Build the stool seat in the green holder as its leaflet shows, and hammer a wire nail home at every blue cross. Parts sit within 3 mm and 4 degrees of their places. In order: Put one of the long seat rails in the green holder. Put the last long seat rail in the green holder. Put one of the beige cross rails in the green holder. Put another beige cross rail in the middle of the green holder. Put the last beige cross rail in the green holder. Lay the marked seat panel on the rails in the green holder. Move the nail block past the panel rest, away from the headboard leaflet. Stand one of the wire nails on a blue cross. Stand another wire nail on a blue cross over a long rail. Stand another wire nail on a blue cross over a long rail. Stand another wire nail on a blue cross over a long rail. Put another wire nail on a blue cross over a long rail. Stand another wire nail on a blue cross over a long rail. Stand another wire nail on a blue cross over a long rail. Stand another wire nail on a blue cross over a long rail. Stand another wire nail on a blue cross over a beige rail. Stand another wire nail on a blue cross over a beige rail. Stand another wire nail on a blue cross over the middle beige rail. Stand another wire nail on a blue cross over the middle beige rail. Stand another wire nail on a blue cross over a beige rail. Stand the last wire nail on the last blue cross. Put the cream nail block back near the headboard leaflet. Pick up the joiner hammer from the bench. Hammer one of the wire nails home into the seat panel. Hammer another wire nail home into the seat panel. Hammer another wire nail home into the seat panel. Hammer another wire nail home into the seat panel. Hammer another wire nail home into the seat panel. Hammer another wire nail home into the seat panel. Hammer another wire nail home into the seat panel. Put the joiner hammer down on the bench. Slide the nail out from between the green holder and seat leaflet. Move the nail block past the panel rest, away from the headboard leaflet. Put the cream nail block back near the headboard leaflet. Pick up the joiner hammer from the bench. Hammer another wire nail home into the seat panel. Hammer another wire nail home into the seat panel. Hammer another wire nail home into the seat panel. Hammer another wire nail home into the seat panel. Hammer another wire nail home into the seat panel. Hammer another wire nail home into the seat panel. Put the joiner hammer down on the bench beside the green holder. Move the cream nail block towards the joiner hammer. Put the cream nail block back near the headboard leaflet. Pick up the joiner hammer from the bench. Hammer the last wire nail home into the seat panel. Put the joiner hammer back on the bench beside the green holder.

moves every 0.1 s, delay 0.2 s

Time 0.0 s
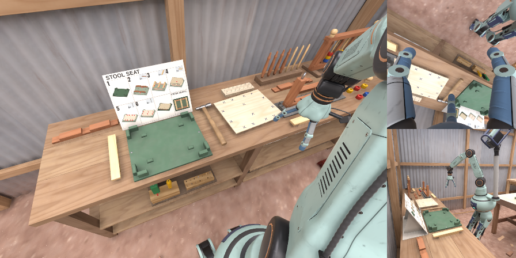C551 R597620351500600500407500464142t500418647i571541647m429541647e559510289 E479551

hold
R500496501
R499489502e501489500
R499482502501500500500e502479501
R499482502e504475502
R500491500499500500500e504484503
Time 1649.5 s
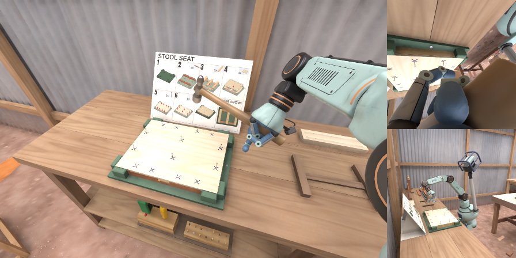C541 R537590335451581469471451418026t500499636i482488580m536479557e558531272 E516541

R499439499516498509500i530524440
R501552494486502490500i533525441
R501579498479503487500
R500474504508499506500i532525440
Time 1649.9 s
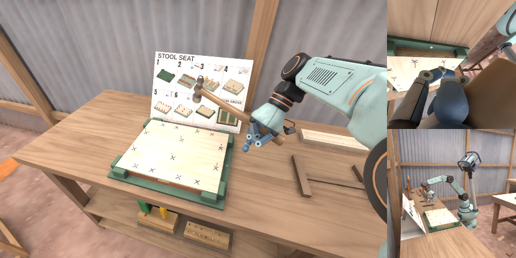C541 R537591335451581468471450418026t500499636i482488580m536479557e558530271 E516541

R500415503524497515500i531524442
R500498498501500499500i530524440
R502588495477504485500i529524439
R500525502494501497500
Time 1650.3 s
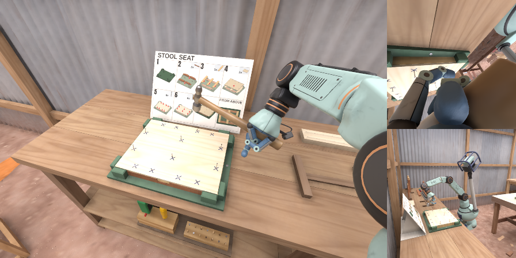C541 R536591335451581467472449419026t500499636i483488580m536479557e558530270 E516541

R499414506525497516500i532525441
R499455499511498506500m446524461
R502571494480503487500
R500565500482502490500i531524441
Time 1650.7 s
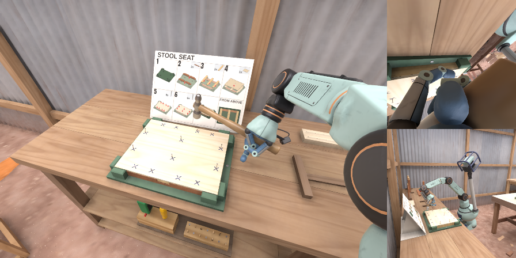C541 R537601333454580461468444424026t500499636i483488580m536479557e558530269 E516541

R499449505515498510500
R500425500521497511500i530524441
R501525495494501495500i529524439
R501594497474504485500
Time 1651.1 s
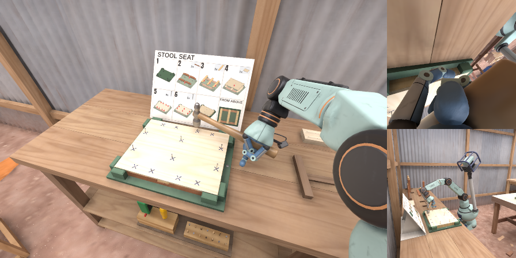C541 R537599333454580461468444423026t500499636i483489580m536479557e558533272 E516541

R500531503491502496500
R501458505512500507500
R500468502
R500500502500500500500i532525441
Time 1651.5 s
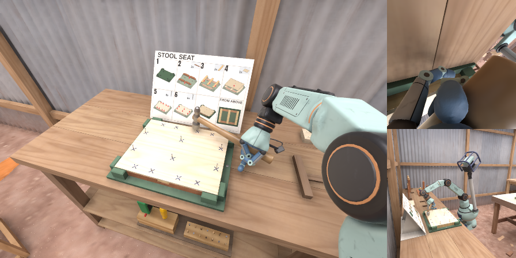C541 R537610333457578455464440429026t500499636i483488580m536479557e558537276 E516541

R500511500497500499500
R500506499499500499500
hold
R501499500502500502500i531525440
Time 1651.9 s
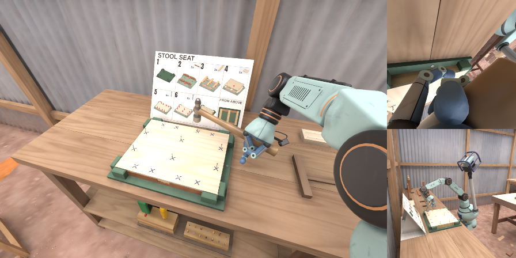C541 R537604334456579457465441427026t500499636i483488580m536479557e558536276 E516541

R501499501
R500499501503500502500
Ri530524441
hold
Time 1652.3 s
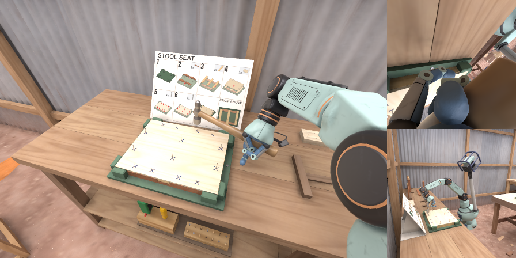C541 R537605334457579456465440428026t500499636i483488580m536479557e558537277 E516541

hold
R501454502510497509500
R501428502513494513500
R503502494495498499500
